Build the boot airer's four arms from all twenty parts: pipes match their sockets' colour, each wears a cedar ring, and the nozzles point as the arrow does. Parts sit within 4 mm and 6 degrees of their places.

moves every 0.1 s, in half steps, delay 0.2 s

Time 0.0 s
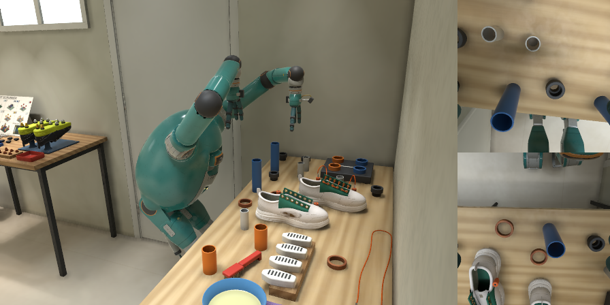C519 R501595628501600500532500595126t500425646i512574647m488574647e479563561 L572611671501600500468500405126t500575645i512426647m488426647e547569740

hold
R498494501e518508501 L500492500e509510500
R498478501499500498500e542512505 L498474501499500498500e522520499
R498462501e551506510 L498458501e526516495
R498452501e546496514 L501450502e522506490
R500452500e533486514 L501452502e516498486
R502460499e512476508 L500462500e512496488
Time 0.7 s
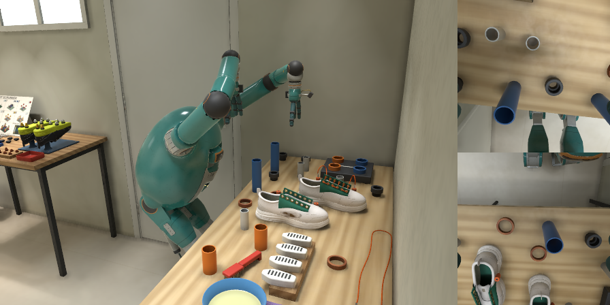C519 R500589628502600500532499595126t500425646i512574647m488574647e486564562 L572604671502600499468500405126t500575645i512426647m488426647e551572739

R504476498e499476498 L502480499e510502489
R504496498501500502500 L504500498501500502500e511518491
L504508498
R502502499
hold
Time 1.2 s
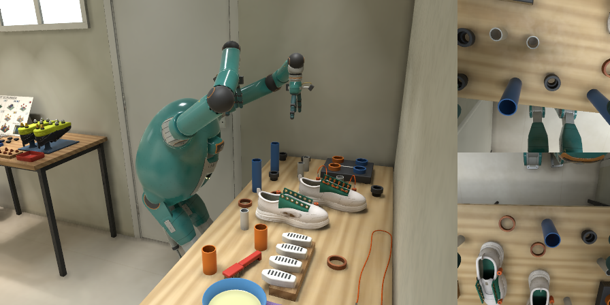C519 R501582628500600501532499595126t500425646i512574647m488574647e490560563 L572598671501600500468500405126t500575645i512426647m488426647e554572736

hold
R475506489e468486482 L482514490t500494500i500506500m500506500e495490504
R448512477e433474462 L465532476t500488500i500512500m500512500e492482506
R423518467e417482452 L449546466t500488500i500512500m500512500e490474502
R410526462e418500449 L437556458t500490500i500511500m500511500e493482494
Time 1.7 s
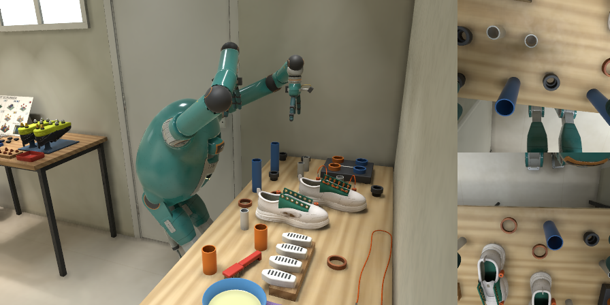C519 R498583626501600500532500595126t500425646i512574647m488574647e487559562 L570600670501600500468500405126t500572646i512429647m488429647e554573736

R408532461e420512450 L435564457t500493500i500511500m500511500e501500482
R413532463 L439566457t500495500i500511500m500511500
R429528469 L440568459t500495500i500511500m500511500
R448522477 L442564460t500494500i500510500m500510500
R473512488 L456552470t500493500i500504500m500504500
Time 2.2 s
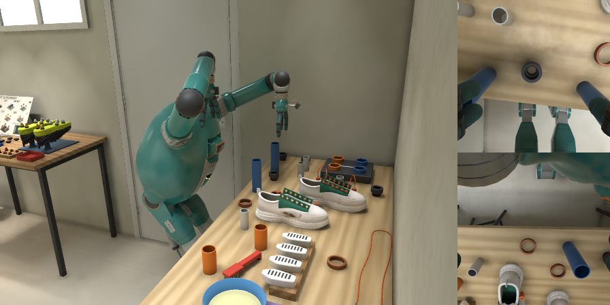C519 R474591616502600500532499595126t500425646i512574647m488574647e464559549 L554617658501600500468501405094t500558646i512447647m488447647e554570733

L469538479t500492500i500504500m500504500
L484520490t500496500i500500499m500500499
Lt500496500i500507500m500507500
Lt500500499i500501500m500501500
Lt500499499i500501500m500501500
